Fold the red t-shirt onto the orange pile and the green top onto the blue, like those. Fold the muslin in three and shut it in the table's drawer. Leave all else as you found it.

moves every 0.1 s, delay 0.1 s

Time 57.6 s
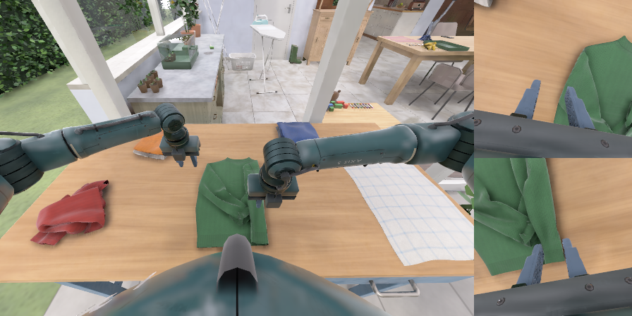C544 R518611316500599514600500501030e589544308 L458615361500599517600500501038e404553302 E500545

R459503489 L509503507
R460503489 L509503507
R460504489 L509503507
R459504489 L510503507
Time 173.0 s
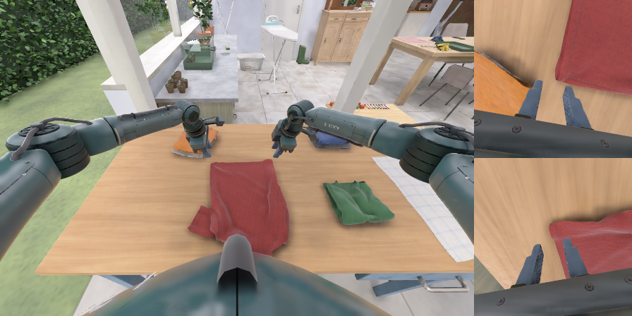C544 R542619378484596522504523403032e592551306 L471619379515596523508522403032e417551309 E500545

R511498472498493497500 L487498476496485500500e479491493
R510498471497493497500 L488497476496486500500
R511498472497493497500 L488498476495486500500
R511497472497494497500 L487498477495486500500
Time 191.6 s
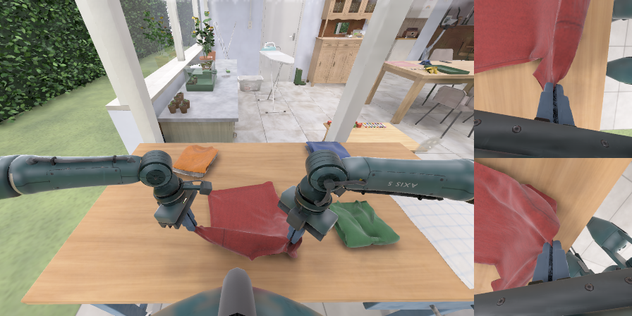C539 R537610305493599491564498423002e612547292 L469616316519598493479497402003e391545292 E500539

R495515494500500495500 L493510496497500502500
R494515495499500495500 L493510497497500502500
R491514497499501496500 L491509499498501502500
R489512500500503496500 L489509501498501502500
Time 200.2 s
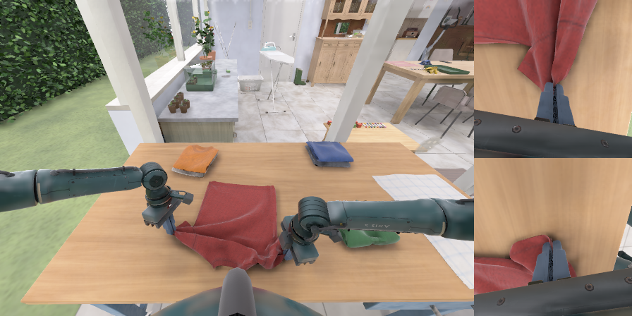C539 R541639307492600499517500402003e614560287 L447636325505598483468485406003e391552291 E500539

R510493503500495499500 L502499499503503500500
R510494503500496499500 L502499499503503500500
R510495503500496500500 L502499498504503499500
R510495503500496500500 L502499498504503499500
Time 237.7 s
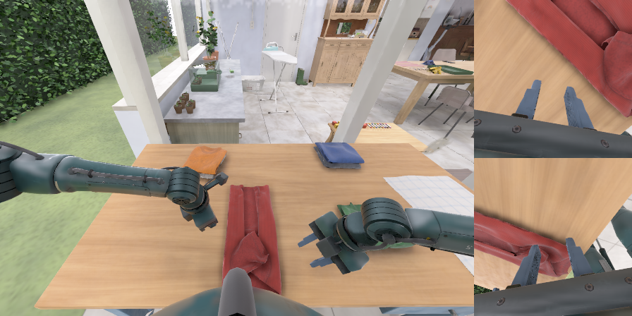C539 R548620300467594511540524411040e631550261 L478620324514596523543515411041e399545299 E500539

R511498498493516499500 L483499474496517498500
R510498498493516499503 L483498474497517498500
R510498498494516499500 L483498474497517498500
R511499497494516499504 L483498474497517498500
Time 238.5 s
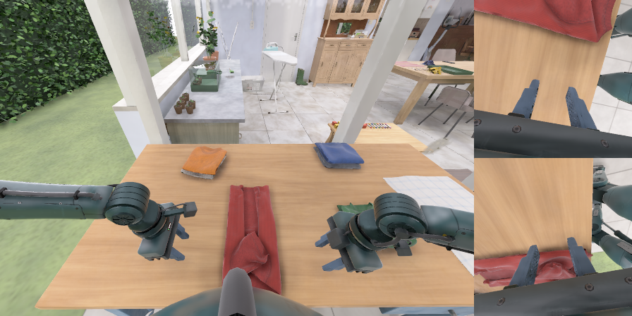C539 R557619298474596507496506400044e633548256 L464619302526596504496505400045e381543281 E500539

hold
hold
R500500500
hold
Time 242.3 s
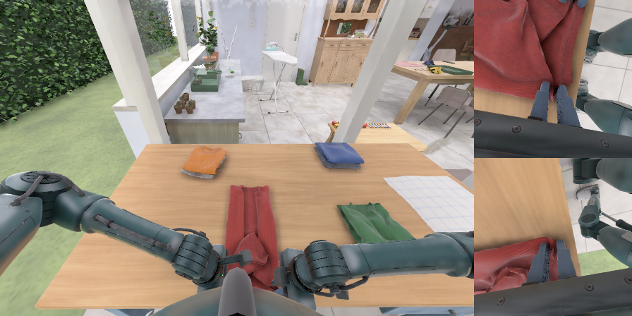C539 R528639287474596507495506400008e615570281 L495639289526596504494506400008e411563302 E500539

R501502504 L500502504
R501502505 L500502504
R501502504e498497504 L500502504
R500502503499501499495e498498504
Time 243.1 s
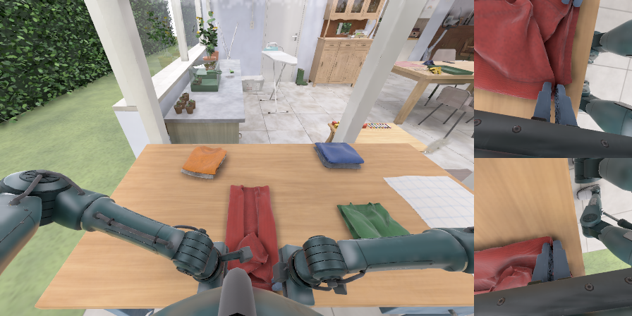C539 R528639289474596506495505400004e615569282 L495639291527596504494506400008e411563302 E500539

hold
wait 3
R501492503 L500492503499500501500
R501482506498500500500 L500482506
R500476509 L500477509498500500495e498479505
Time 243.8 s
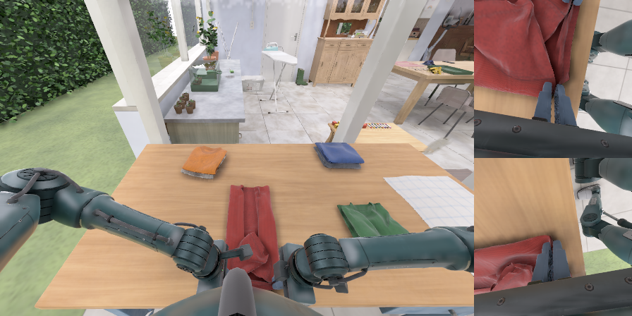C539 R528635290474596505495504400004e615566282 L495635292526597503494505400007e411560303 E500539

R500476510498500500500 L500476510
R500476512 L500476512499500500500
R501477514499500500500 L500477513498500501500
R501478515498500500500 L501478515
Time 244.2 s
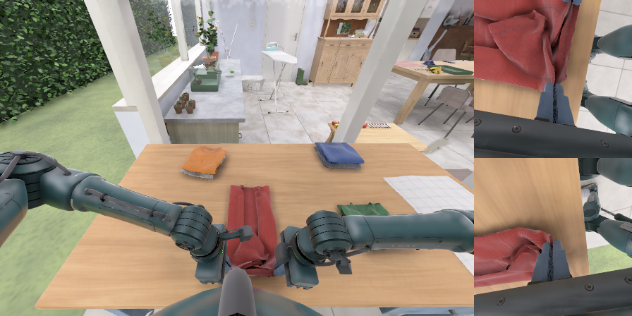C539 R528625295474596504495502400004e616561284 L495625297526597501495502400003e409551304 E500539

R501479517 L501479517498500500500
R500480519498500500500 L501480519
R500481520 L501481520499500500500
R501483521499500500500e497486507 L501483521499500500500
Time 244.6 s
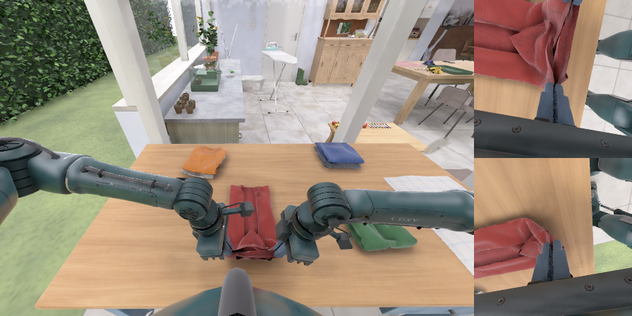C539 R528616303474597501495499400004e616556286 L496616305526597498495500400003e409546305 E500539

R501484522498500500500e497488507 L501484522498500500500
R501486524e495491507 L501486523
R501488525499500500500 L501487524499500500500
R501489525499500500500 L501489525499500500500
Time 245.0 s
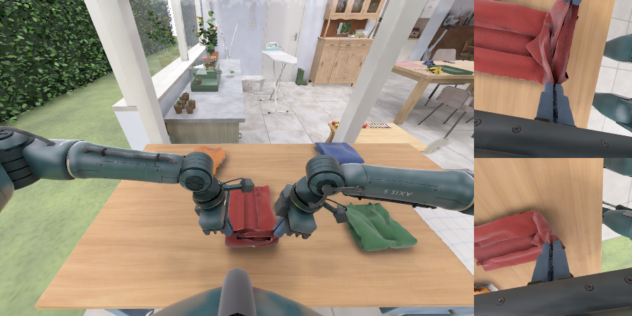C539 R529610313474597499495497400004e614551289 L496610315526597496495497400003e409542305 E500539

R501491525498500500500 L501491526498500500500
R501493526 L501494527
R501495527499500500500 L502495527499500500500
R501498527499500500500 L501497526e511498505
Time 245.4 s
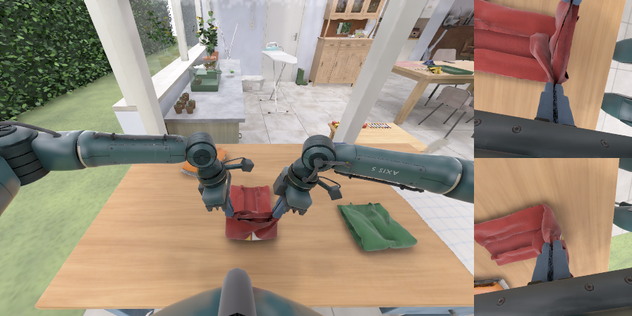C539 R529606324474596496495495400004e610550293 L497607326526596494495495400003e412542306 E500539

R501499527498500500500 L501499526499500500500e509498504
R501501526 L501501526498500500500
R501503526499500500500 L501503526
R501506525499500500500 L501506525499499500500
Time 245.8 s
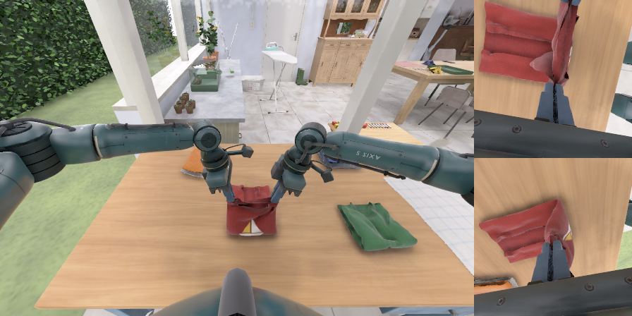C539 R530607336474596494495492400004e606550297 L497607338525596491494493400003e417542308 E500539

R501508524499500500500 L501507524499499500500
R501510523499500500500 L501509524499500500500
R501511523499500500500 L501511523499500500500
R501512522498500500500 L502513522499500500500
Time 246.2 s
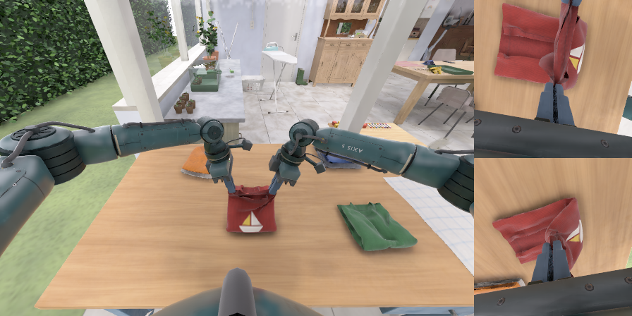C539 R530611346474596492495490401004e600552301 L497611348526596489495490401003e423546310 E500539

R501514520 L502514521499500500500
R501516519499500500500 L501516519499500501500
R501518518499500500500 L500517517499500501500
R501519516499500500500 L500518516498500500500e520508502
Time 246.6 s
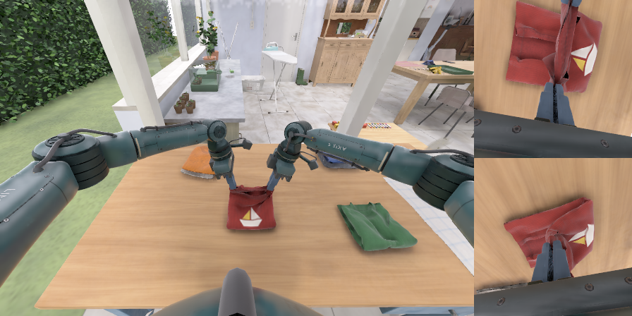C539 R530617355473596489495488401004e593556304 L498617356525596487495488401003e431551312 E500539

R500519514499500500500 L501520515
R500520512499500500500 L501521513499500500500
R501522510498500500500 L501522511
R501522509 L501521509499500500500
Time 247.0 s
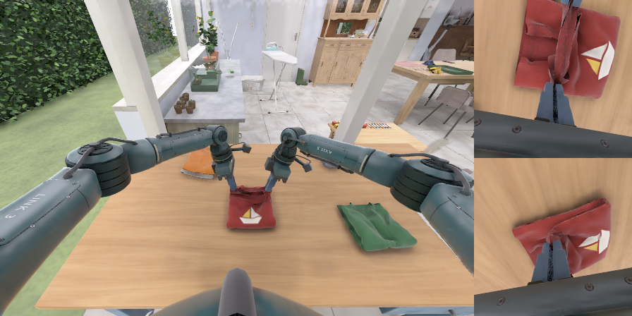C539 R531626360473595487495485401004e586560306 L498627362525596485495486401003e441556312 E500539

R500521506499500500500 L500521507499500500500
R500513504 L500513504499499500500
R500505501 L500504501
hold
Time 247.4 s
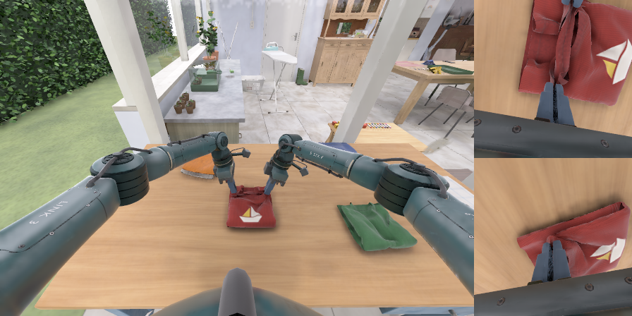C539 R531632362473595486495485401004e582562306 L498632364525595484495485401003e447559311 E500539

hold
hold
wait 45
R500500498 L500500498 B502500500
R500500495 L500500494 B505500500
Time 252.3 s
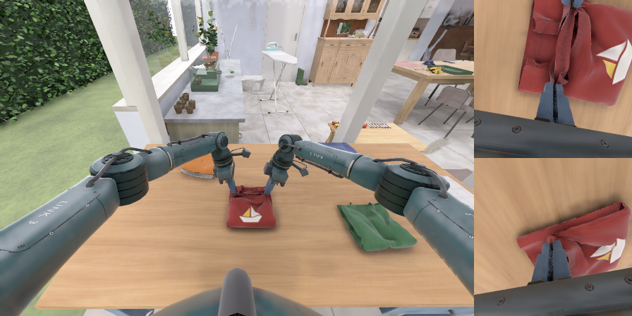C539 R531632362473595486495485401004e582562307 L498632364525595484495485401003e446559311 E500539

R500501492 L499501492 B508500500
R500501489499500500500 L499501490 B510500500
R500500487 L500500487 B512500500
R500499486 L500500486 B514500500
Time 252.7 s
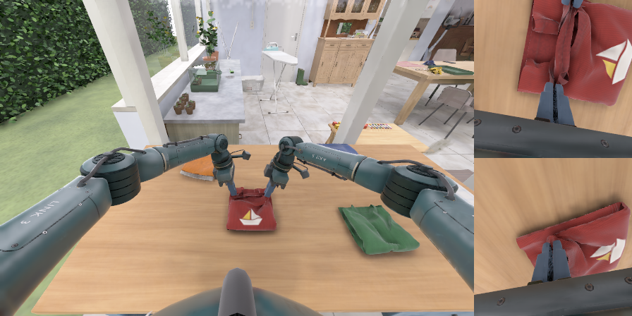C539 R531632358473595486495484401004e586563305 L498632360525595484495485401003e439559312 E500539

R500500487 L500500487 B514500500
R500500488 L500500487e489495501 B513500499
R500500489 L500500488e490495500 B511500499
R500500491 L500499491 B509500500
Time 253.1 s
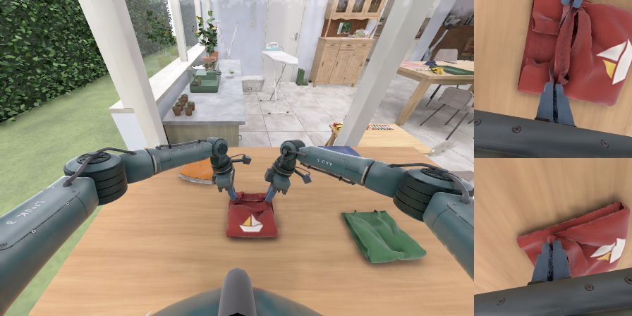C539 R531632352473595486495484401004e591563303 L498632354525595484495485401003e434558311 E500539

R500500494 L500500494 B506500500
R500500497
hold
hold
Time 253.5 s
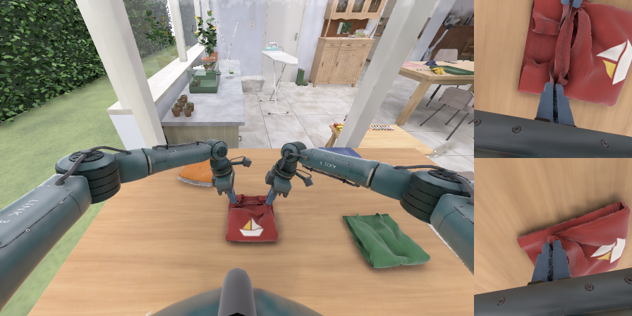C539 R531632350473595486495484401004e592563302 L498632352525595484495485401003e433558310 E500539

hold
L500500500
hold
hold
hold
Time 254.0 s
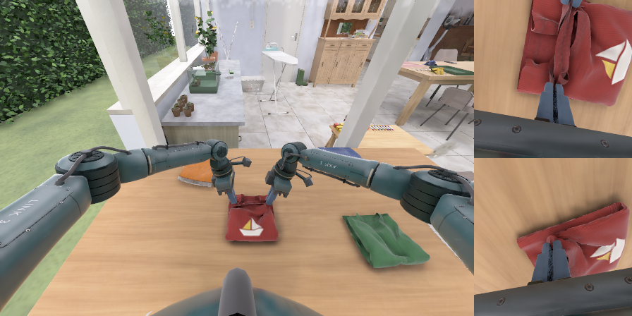C539 R531632350473595486495484401004e592563302 L498632352525595484495485401003e433558310 E500539

hold
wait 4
R500499500e502503500 L500499500e498502501
Re503505500 Le497504501
Re503507500 Le496506501
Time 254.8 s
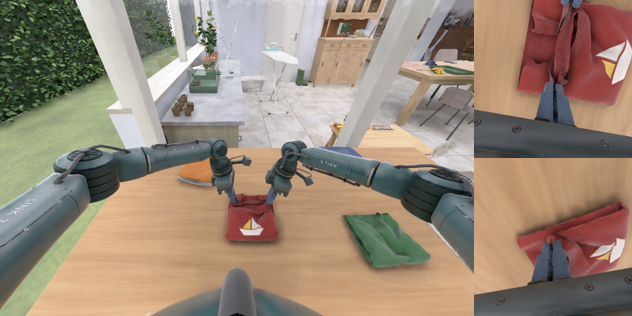C539 R531630350473595486495484401004e593561302 L498630352525595484495485401003e432556311 E500539

Re503508501 Le496507501
Re504510501 Le496509501
Re504510501 Le496509501
Re503511500 Le496509501
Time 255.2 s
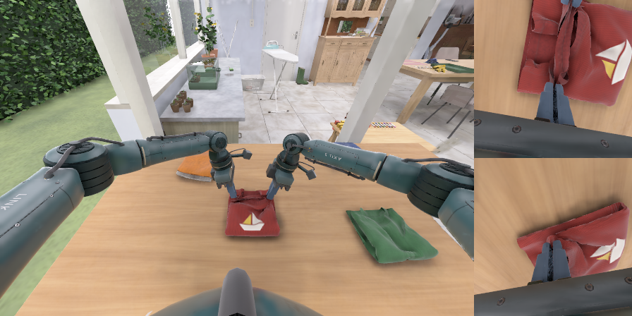C539 R531622350473595486495484401004e594558302 L498622352525595484495485401003e430552311 E500539

Re502511500 Le497509501
Re502510501 L500500499e497509501
Re502509501 Le498508501
L500501500
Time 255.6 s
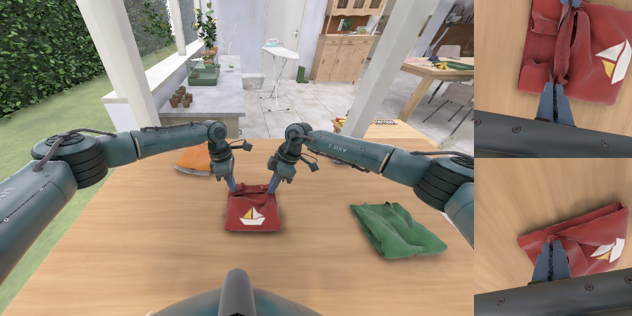C539 R531614350473595486495484401004e595554303 L498614352525595484495485401003e429548311 E500539

R500500500e501504500 Le500504500
Re500505500 L500501500
hold
hold
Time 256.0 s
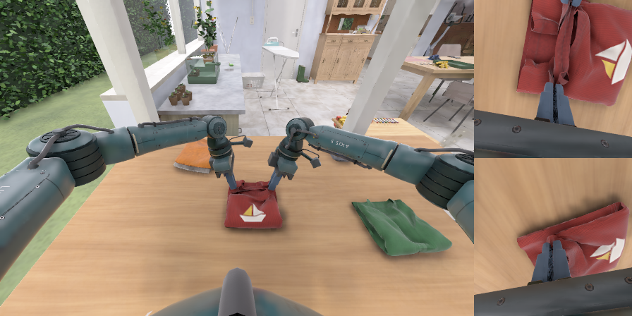C539 R531612350473595486495484401004e596554303 L498612352525595484495485401003e429547311 E500539

hold
hold
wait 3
R500503502494500500500 L500502502494500501500
R500505504487500500500 L500504504487500501500
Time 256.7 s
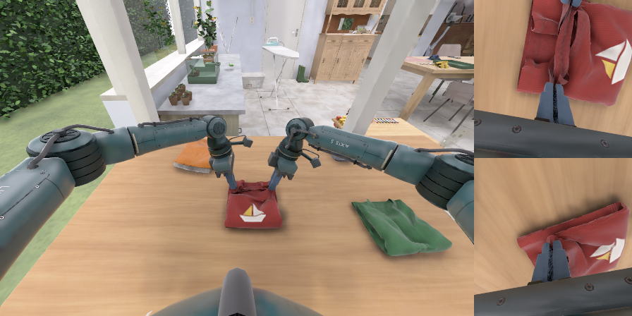C539 R531612350473595485495483402004e594554304 L498612352525595483495484401003e431548312 E500539

R500505506485500501500 L500505505484501501500
R500504505486500501510 L500504505486501501511
R500503504 L501502504
R500502505499500500518 L500501505499500500515
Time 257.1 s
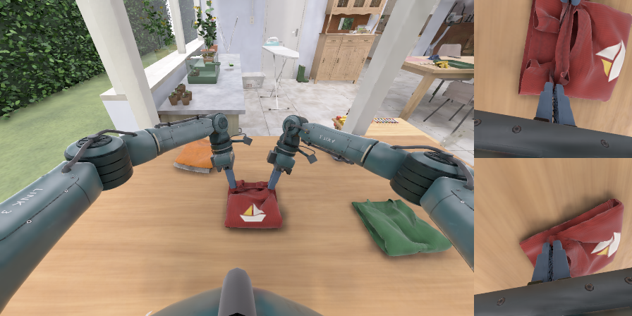C539 R531614352472590466495463407011e584556307 L498614354524590463495464407013e444551313 E500539

R500500508503500499500 L499501508503500500500
R500500511505500499508 L500501511505499500508
R501500514507500500500 L501500514507499500500
R501499516509500500504 L501498516509500500504
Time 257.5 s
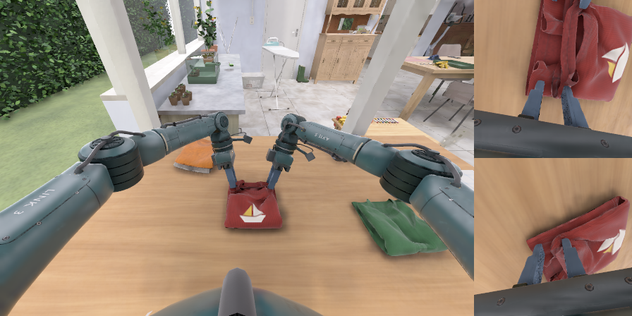C539 R531614356473591470495468406030e583555308 L498614358524591468495468405030e445551313 E500539

R502496518510500499500 L500496519510500499500
R504493519511500499500 L497493520511500499500
R505488514511500500500 L495488515511500500500
R506483507510500500500 L494484507510500500500e477485501
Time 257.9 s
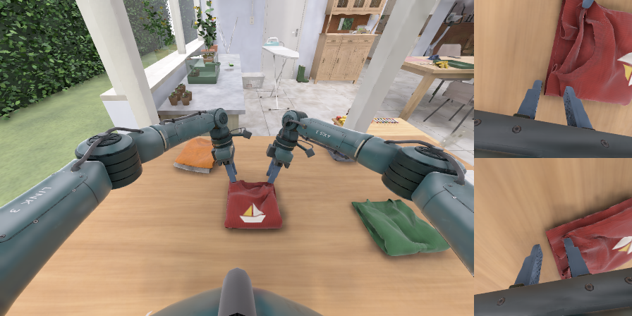C539 R532612364473595484495482402034e585553308 L497612365525595482495483402034e442548313 E500539

R507481504510500499500 L493481504509500499500e475484500
R507482503509499499500 L493482503508499499500
R507489500508493499500 L494489500504493499500
R506496496508487499500 L495496496500486498500
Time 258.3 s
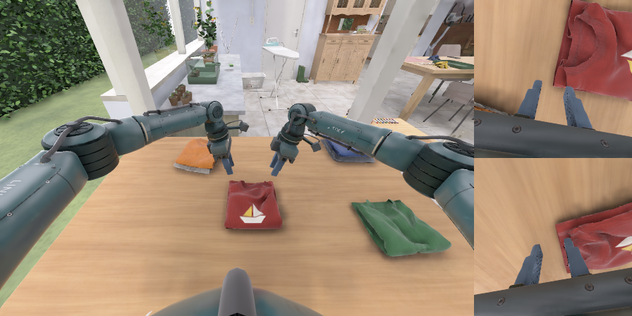C539 R535605366474597497497496400034e592549305 L495605367526597495497495400034e432543312 E500539

R505499494508485499500 L495499494497483497500
R506500494507485498503 L495499494497483497503
R506500494507484498500 L495499494497483497500
R505499494507484499500 L495499494497483497500e485496497
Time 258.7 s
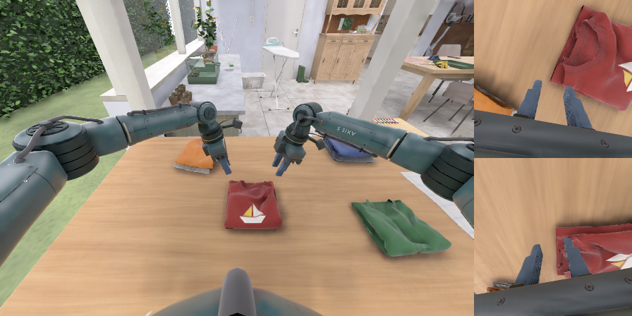C539 R537605363477597503519508402038e597549303 L493604365530595499521492403037e424543311 E500539

R505499494507484499500 L495499494497483498500
R505499494508484498500 L495499495497483498500
R506500494508485498500 L494499495497483497500
R505500495507485498500 L494499494497483497500
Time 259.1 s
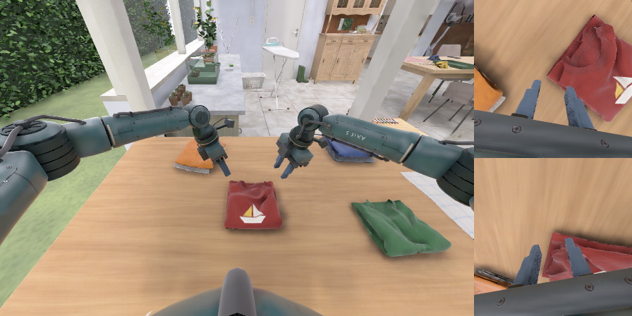C539 R540604360477597509543518411037e602549299 L490604362534594503545487412037e417542309 E500539

R505499494507484498500 L495499494497483497500
R505499494507484499503 L495499495497483498503
R505499494507484499500 L494499495496483498500e489495496
R505499494508485498500 L495499495497483497500e490494496
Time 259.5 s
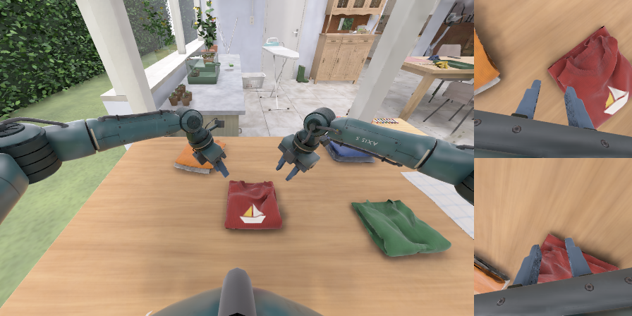C539 R542604358477596514562526426041e607549296 L488603360536593508565481427040e412541306 E500539

R505499495508485498500 L494499495497483497500e488494494
R505498495507484498500 L494499494497483497500
R505499494507484499500e510498491 L494499495497483498500
R504499494508485499500e511496490 L495500494497483498503
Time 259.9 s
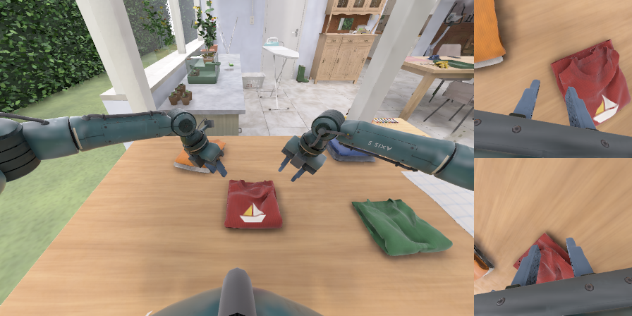C539 R544602356475595519579531447040e612548292 L485602358537592514581475447040e407538304 E500539

R505500494507485498503 L495499494497483497500
R505499494507484498500 L494499495497483497500
R504499494508484499500 L493499496497483498500
R505499494508485499500 L494499495497483498500
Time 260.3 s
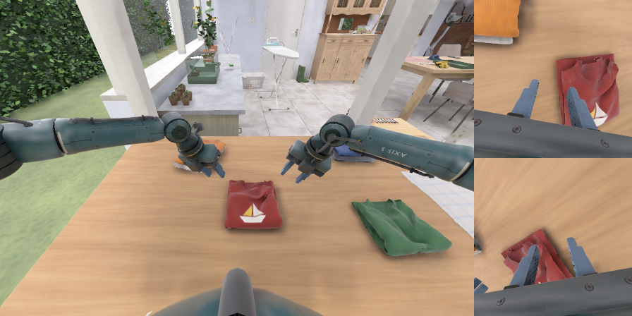C539 R546602353472593524589534471043e616548288 L483602355536591519591470471043e403537302 E500539

R505498494507485498500 L494499494497483497500
R504498494507485498500 L494500494497484497500
R502499496504491499500 L496500497498490498500
R500500499501497500500
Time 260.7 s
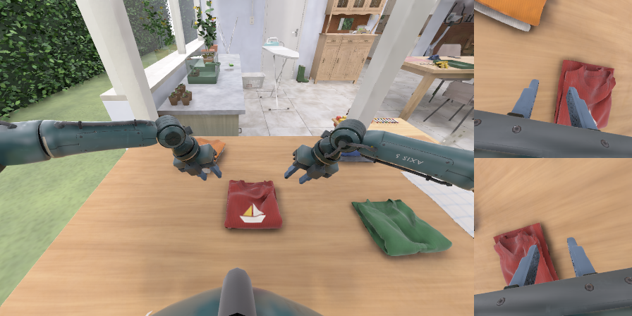C539 R548602350469591527594534494043e619548284 L480602353535591524594466494043e400536300 E500539

hold
hold
R492504499500500498500 L508504498500500503500
R484507498500500496500 L516507497500500505500
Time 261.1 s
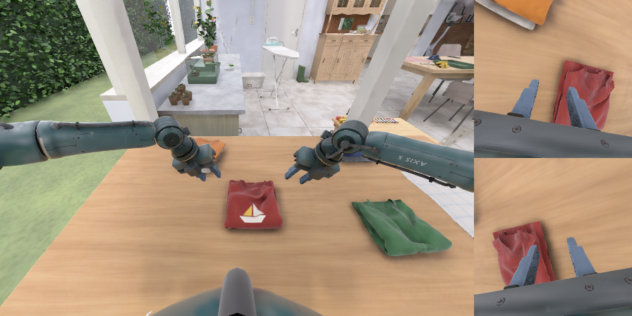C539 R548602350469591527594534495043e618548285 L481602353534591524594466495043e402536301 E500539

R481508498500500495500 L519509497500500505500
R481508498500500495500 L518508497501499504500
R481508498500499496500 L518508496501499504500e522496511
R481508498500499496500 L519508496500500504500
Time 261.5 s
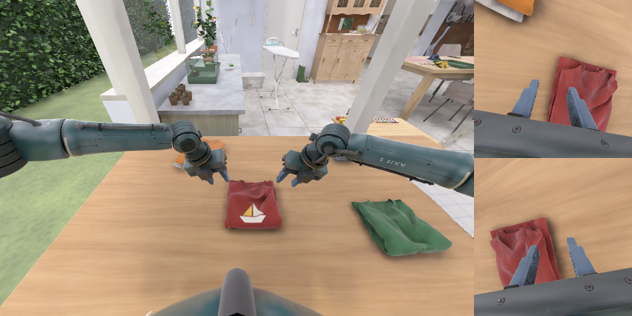C539 R539606349475593527596527496043e612550291 L489605351527593525596473496043e410535305 E500539

R481508498500500495500 L519508497500500505500
R482508498500500495500 L517509497500499505500
R489509499 L510510498
R497511500 L503511499
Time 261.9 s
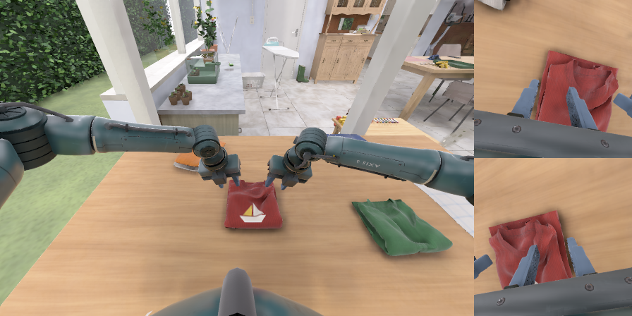C539 R531609349481594527598521496043e606551296 L496609350521595525598479496043e419535309 E500539

R500512500 L500511500
R500511499 L500511500
R500507500
R500502500 L500502500
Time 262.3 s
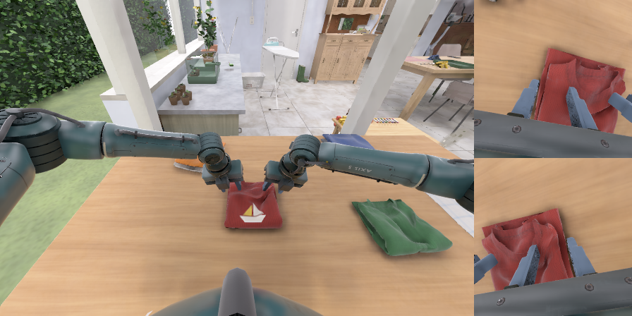C539 R531613348481594527598521496043e606553296 L496614350521595525598480496043e419538309 E500539

hold
hold
hold
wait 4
R500503500 L500503500
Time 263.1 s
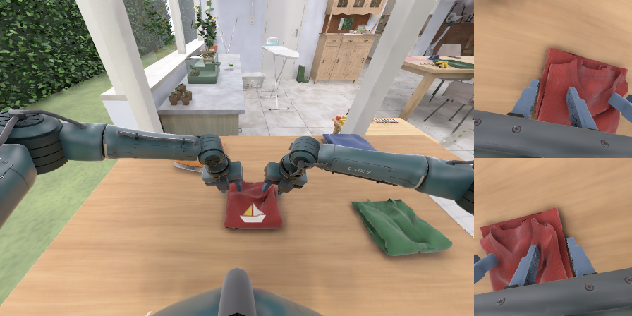C539 R531614348481594527598521496043e606553296 L496614350521595525598479496043e419538309 E500539

R500506500 L500506500
R500507500 L500507500
R500507500 L500507500
R500507500 L500507500
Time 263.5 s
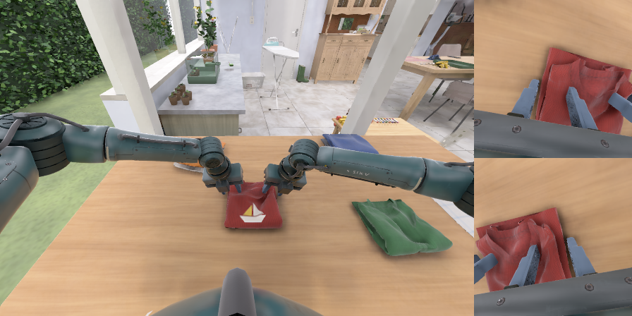C539 R531616349481594527598521496043e606554296 L496616350521595525598479496043e420539309 E500539

R500507500 L500507500
hold
hold
hold
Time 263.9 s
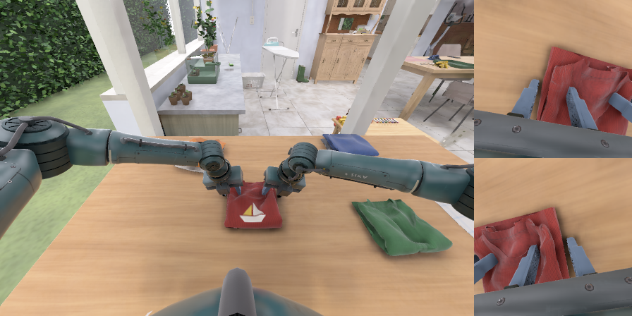C539 R531618349481594527598521496043e605555296 L496618350521595525598479496043e420540310 E500539

R499501500500500501493 L501500500500500499492
R498501500500500503487 L502500500500500497487
R497501500500500504500 L503500500500500496500
R497500500500500503490 L503500500500500497492
R497500500500500503500 L502500500500500497500
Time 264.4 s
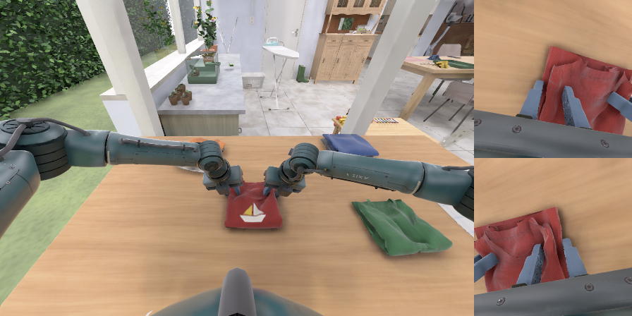C539 R531618349477594527597525496027e606555295 L497618350525594525597475496026e419541309 E500539

R498501500500500503495 L502501500500500497495
R498501500500500503500 L503501500500500497500
R498501500500500503493 L503501500499500497493
R498501501500500504500 L502501500499500496500
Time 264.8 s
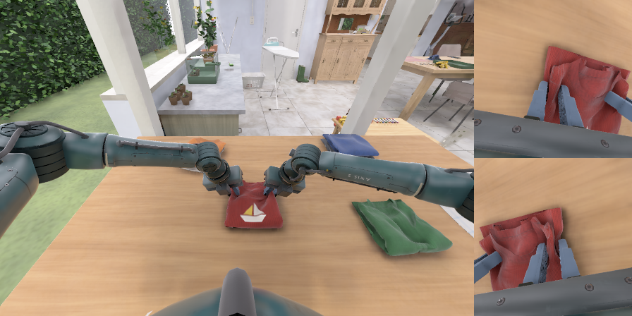C539 R529618349473592527596529496015e607556294 L499618350529592525596471496014e417543309 E500539

R498502500500500503495 L502501500500500496496
R498502500500500503500 L503501499500500497500
R498503500500500503500 L502502499500500497500
R498503500499500503500 L503503500500500497500e498502499
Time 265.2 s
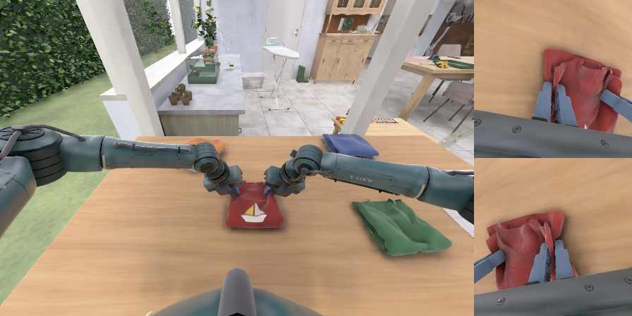C539 R528618349468591527594534496009e608557293 L500618350534591525594466497007e416544308 E500539

R497503500499500503500 L502503500499500497500e500500500
L502502500
hold
hold
